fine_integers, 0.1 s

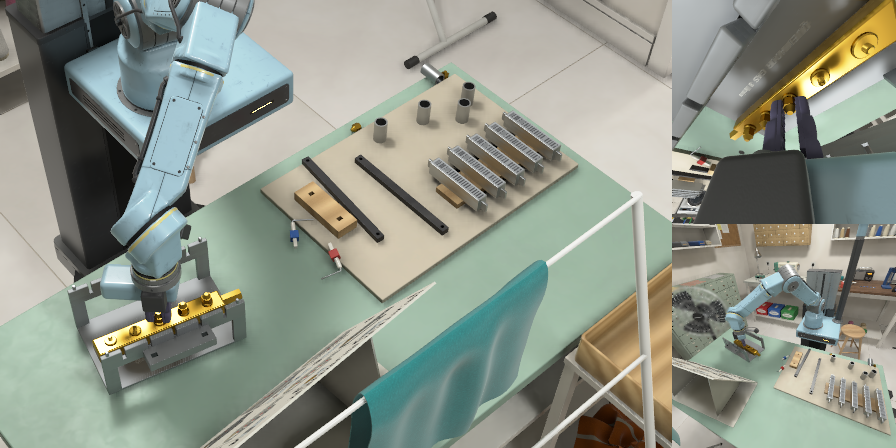R 534 -327 50, 1 0 -100, -69 -72 0, 12. Camera 1408 -803 1369, -48 45 -75, 66 75 3
53386,-32696,4954,-29139,11680,-90,1180

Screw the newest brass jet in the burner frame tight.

53460,-32978,4954,-25358,18502,38,1
